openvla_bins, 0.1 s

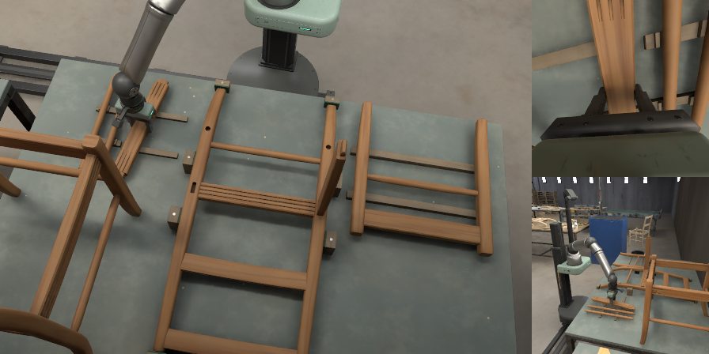R -406 -166 1571, -3 43 90, -96 -28 10, 49. Camera 1386, 3 -43 -90

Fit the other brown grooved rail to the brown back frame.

132 123 116 128 126 123 91
